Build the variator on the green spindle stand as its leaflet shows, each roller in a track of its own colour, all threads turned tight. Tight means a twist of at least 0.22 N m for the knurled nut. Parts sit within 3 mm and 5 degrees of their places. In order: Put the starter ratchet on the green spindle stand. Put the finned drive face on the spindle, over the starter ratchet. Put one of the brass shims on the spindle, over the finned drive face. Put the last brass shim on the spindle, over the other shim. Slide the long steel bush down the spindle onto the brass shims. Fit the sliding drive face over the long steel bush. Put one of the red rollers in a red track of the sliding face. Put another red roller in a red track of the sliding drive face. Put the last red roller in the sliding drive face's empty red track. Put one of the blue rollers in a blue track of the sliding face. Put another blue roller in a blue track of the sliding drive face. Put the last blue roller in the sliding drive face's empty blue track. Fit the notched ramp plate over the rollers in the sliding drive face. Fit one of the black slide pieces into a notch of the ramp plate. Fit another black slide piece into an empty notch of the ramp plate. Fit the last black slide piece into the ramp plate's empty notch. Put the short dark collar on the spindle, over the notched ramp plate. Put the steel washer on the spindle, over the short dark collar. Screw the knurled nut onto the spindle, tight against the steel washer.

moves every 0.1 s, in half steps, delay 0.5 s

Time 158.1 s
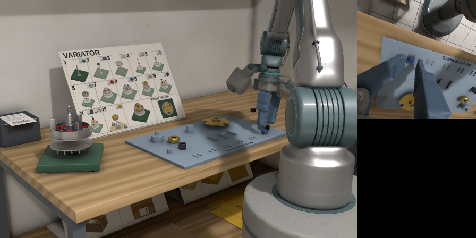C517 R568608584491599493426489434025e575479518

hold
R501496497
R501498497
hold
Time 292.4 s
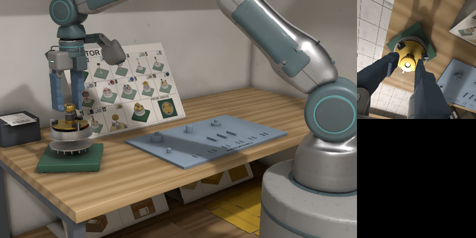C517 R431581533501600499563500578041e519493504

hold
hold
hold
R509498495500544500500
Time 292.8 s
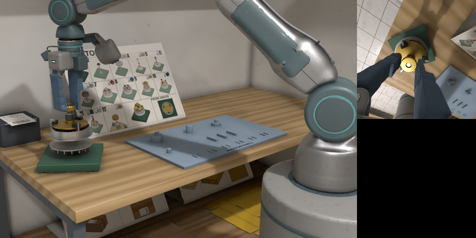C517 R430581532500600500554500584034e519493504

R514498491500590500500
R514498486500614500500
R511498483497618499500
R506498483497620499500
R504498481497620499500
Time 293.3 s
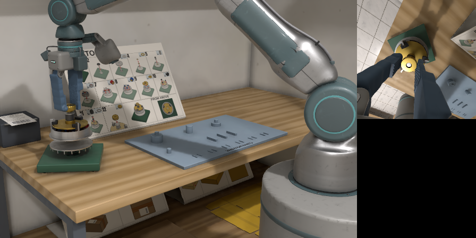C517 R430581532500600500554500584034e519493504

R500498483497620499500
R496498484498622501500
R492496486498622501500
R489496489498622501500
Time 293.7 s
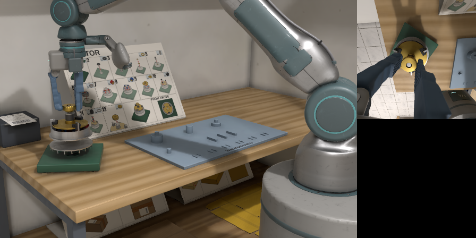C517 R432581530500600501597500524034e521491502

R488496492498620501500
R486496497498620501500
R485496501499622503500
R487496505499622503500
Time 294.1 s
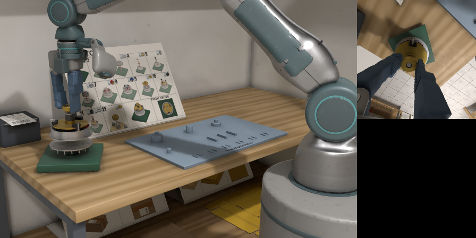C517 R431581526500600501580500440034e520491500

R488496509501620502500
R490496512501620502500
R492496514501622502500
R496496517501622502500
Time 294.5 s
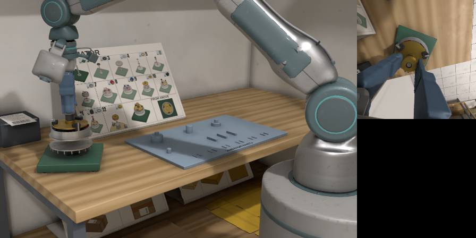C517 R428581525501600500504500400034e518494500

R500496517502622499500
R505496518502620499500
R509496518502620499500
R513496517502622499500
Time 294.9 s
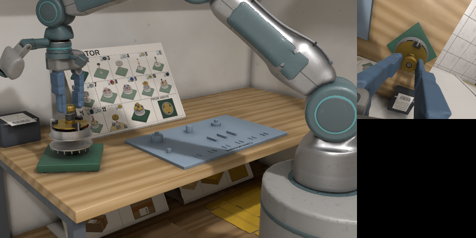C517 R425581526501600499425500434034e515497501

R516496513501622497500
R519496510499620498500
R520496507499620498500
R520496503499612498500
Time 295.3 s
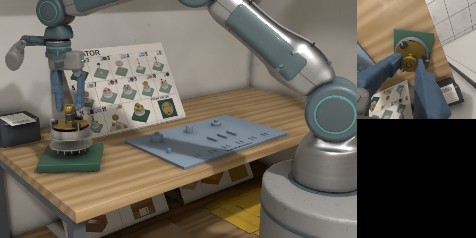C517 R424581529500600499402500518034e514498503

R515496501499572498500
hold
hold
hold
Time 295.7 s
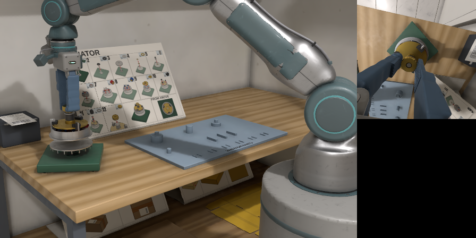C517 R426581532499600500453500588034e516497504

R504496499499500498510
R504496500499500498507
hold
hold
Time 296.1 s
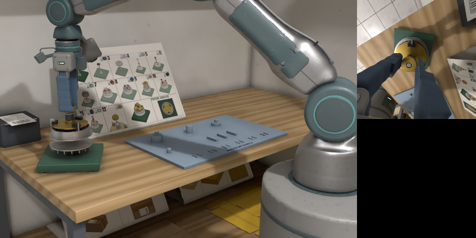C517 R428581533499600500505500600034e518495504

R502498499500494500500
R499498503500488500500
R495498504500462500500
R489498500499422503500
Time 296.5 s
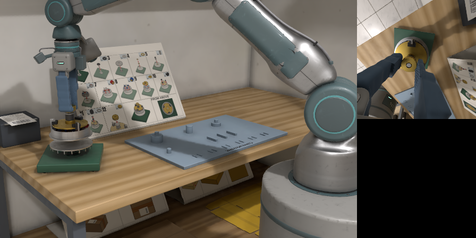C517 R428581533500600500505500600037e517495504

R487498494499392503500
R486496490501382502500
R488496485501382502500
R491496482500384500500
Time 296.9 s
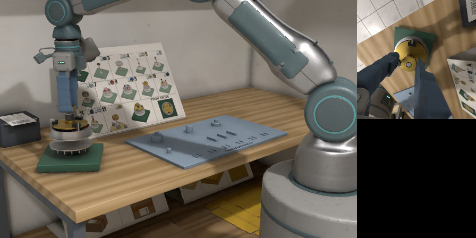C517 R428581533501600500501500600041e517496504

R495496482500384500500
R499498481499382503500
R503496480499382503500
R509496479499382503500
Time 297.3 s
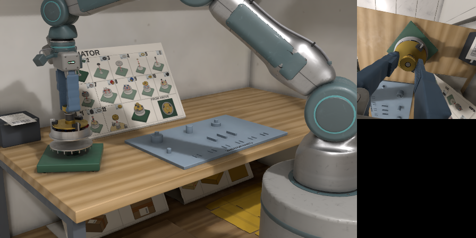C517 R425581533500600500437500577041e515498504

R513496482500384500500
R516496485500384500500
R519496488500384500500
R522498491498382501500
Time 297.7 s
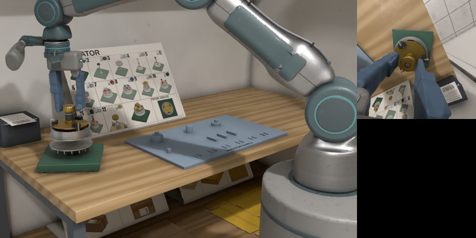C517 R423581529501600500400501502041e513499503

R524498495498382501500
R522496500500384500500
R523496504500384500500
R522496507500382500500
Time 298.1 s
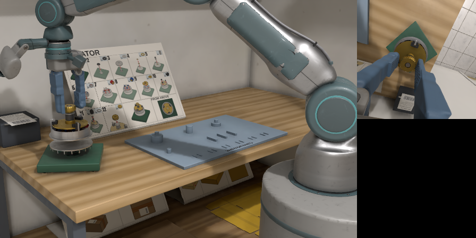C517 R425581525500600500434500425041e515496501

R520496512500382500500
R516498515502384499500
R513498517502384499500
R509496518500382500500
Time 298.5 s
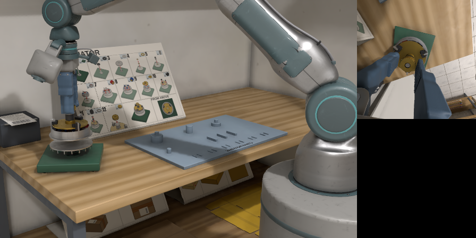C517 R429581524500600500514500401041e519492500

R505496519500382500500
R500498522500384500500
R496498519502384499500
R491498516503384501500
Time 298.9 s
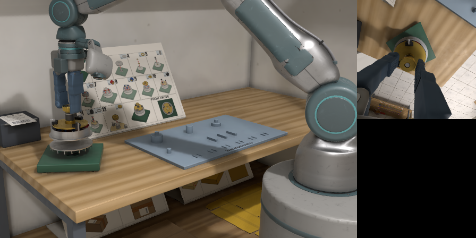C517 R432581526500600500584500446041e521490501

R491496510501404502500
R494496502501442502500
R497498499501476502460
hold
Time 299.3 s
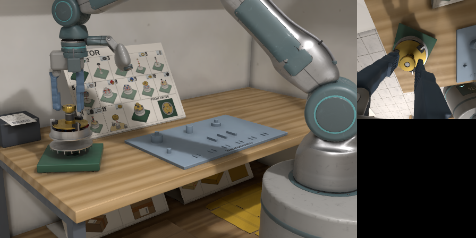C517 R433581530500600499596500529041e521491503

R502498499500500500500
hold
hold
hold
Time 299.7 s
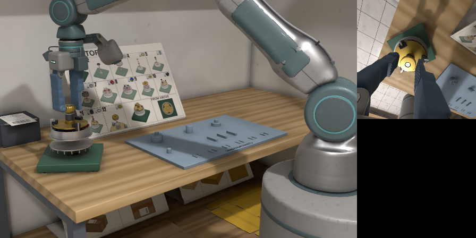C517 R431581533500600499556500583041e519493504

hold
hold
R509496495500544500500
R514496491500590500500
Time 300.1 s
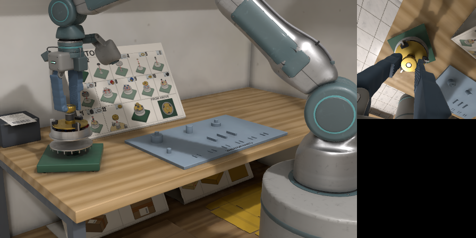C517 R430581532500600500554500584034e519494504

R512496487500614500500
R511496483499618498500
R506496483497620499500
R504496481497620499500
R500496483497620499500
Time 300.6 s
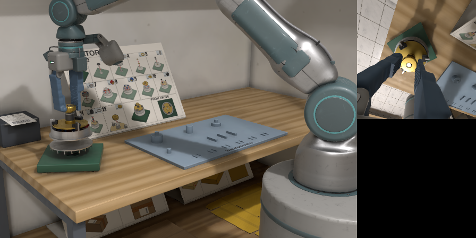C517 R431581532500600500571500571034e519493503

R496496484498620501500
R493496488498622501500
R489496489498622501500
R489496494498622501500
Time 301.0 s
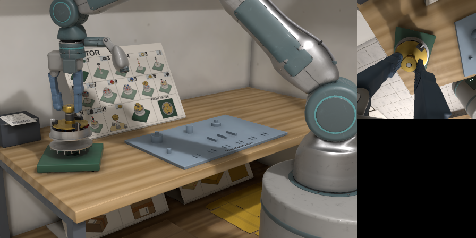C517 R432581528500600501600500491034e521491502

R488496496498620501500
R487496501498620501500
R487496505500622500500
R488496509501622502500
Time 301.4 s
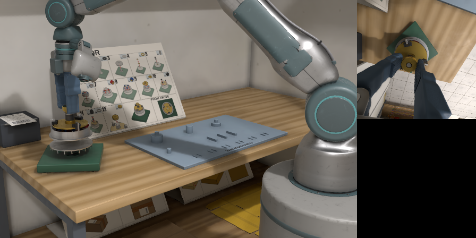C517 R430581525500600500556500417034e520491500

R492496512501622502500
R494496513501622502500
R498496516501622502500
R500496517502622499500
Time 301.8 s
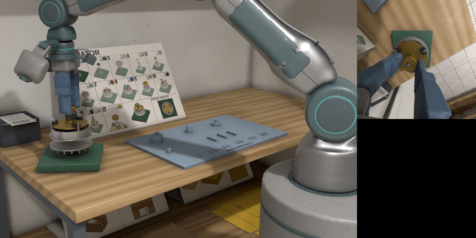C517 R427581525501600500471500404034e517494500

R505496518502620499500
R508496516502620499500
R512496515502622499500
R516496513501622497500
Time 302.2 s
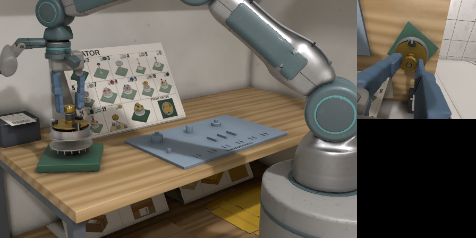C517 R424581527500600499407500463034e515497502

R519496510499620498500
R520496507499620498500
R520496503499612498500
R515496501499572498500
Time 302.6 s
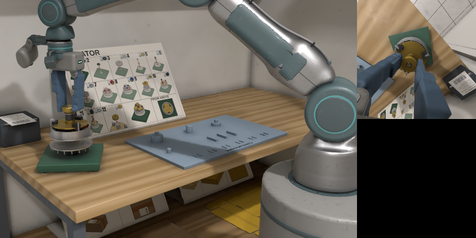C517 R424582531500600499413500549034e514498503

hold
R504496500499504498500
hold
hold
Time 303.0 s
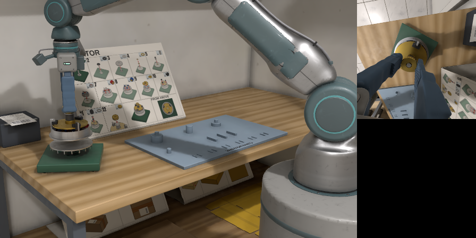C517 R427582533499600500483500599034e517496504

R504496499500500500510
R504496499500500500507
hold
hold
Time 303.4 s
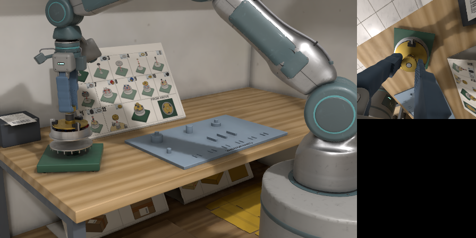C517 R428582533500600500505500600034e517495504

R502498499500498500500
R501498502500492500500
R500496504498478501500
R494496502498444501500
R489496498500410500500
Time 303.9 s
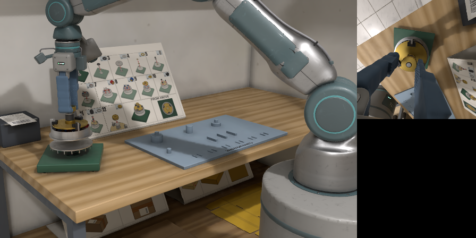C517 R428581533500600500505500600041e517495504

R485498493500392500500
R486498490501388502500
R491498486501388502500
R494496483501388502500
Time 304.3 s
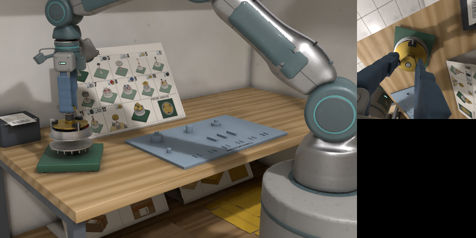C517 R428581534500600499493501600041e517496505

R497496482499388503500
R499496481498390501500
R504496481498390501500
R507498480500388500500
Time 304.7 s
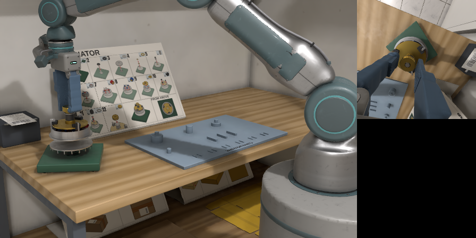C517 R424582532501600500424501565041e514499504

R513496482501388502500
R516496485498390501500
R519496488498390501500
R521498492500390500500
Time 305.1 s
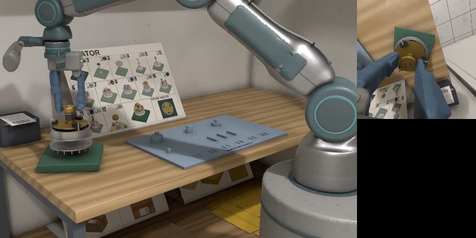C517 R423581528501600500401501489041e514499503

R521496494500390500500
R521496498500388500500
R522498502500388500500
R522498507500390500500
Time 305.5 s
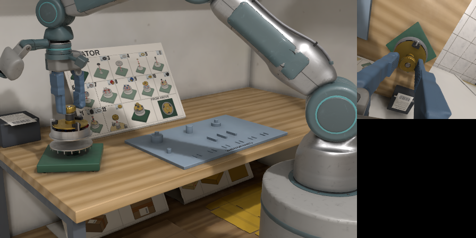C517 R425581525500600500440500420041e515496501

R519496510500390500500
R518496513499390498500
R514498514499388498500
R511498517500388500500
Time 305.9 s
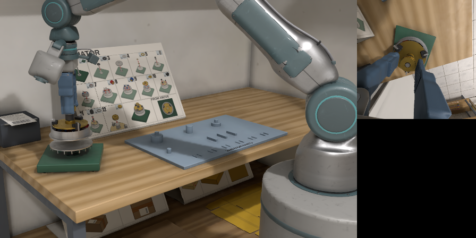C517 R429581524500600500518500402041e518493500

R507496519501390502500
R505496518503396501500
R500496511502426499500
R498498505502462499460
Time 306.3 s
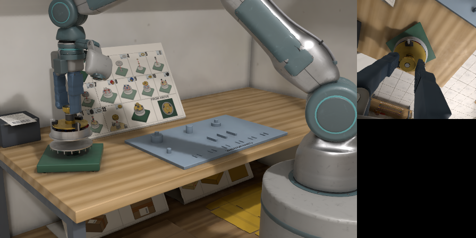C517 R432581526500600499584500446041e521491500

R498498501500486500500
hold
R504496500
hold
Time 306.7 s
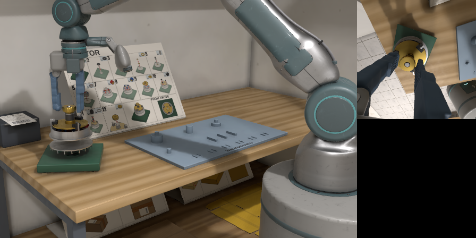C517 R433581530500600500598500520041e521491502

hold
R506496493500546500500
R506496487500592500500
R502496484500612500500
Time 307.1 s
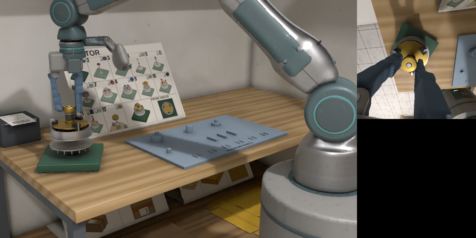C517 R432582530500600500595500531033e520492502

R501496485500614500500
R496496484498616501500
R495496487498616501500
R491496488498616501500
R490496491498618501500
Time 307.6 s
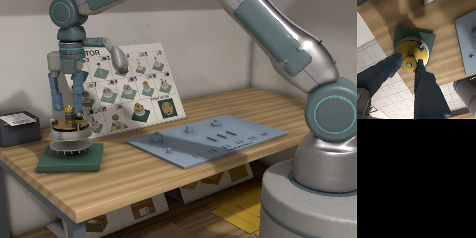C517 R432582528500600500599500489033e521491502

R488496496500618500500
R489496498500616500500
R488496502501616502500
R489496504501616502500
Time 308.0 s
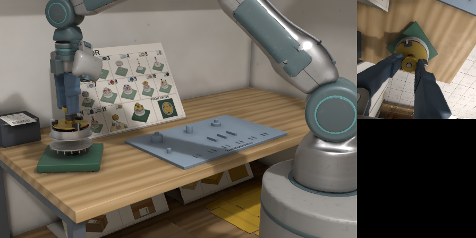C517 R430582525501600500558500419033e520492500

R490496508501616502500
R492496512501612502500
R504496499500496500500
hold
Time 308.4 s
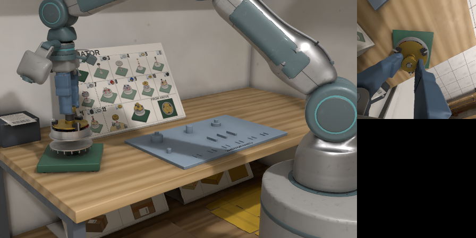C517 R427582525501600500477500403033e517494500

hold
hold
hold
R501498502500528500500
